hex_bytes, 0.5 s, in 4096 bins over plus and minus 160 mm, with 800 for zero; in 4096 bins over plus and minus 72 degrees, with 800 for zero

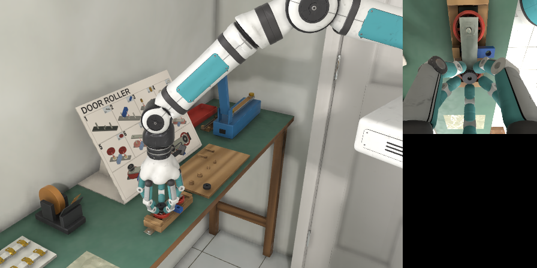R -99 617 834, 0 100 0, 8 0 -100, 30, tips 0 -23 147, 21 -7 147, 13 19 146, -14 18 147, -22 -7 146. Camera 665, 0 44 90, 100 -1 0

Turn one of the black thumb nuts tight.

7FB7F57FB7FC8021B0CFD800800800800800800800800800800800800800800800
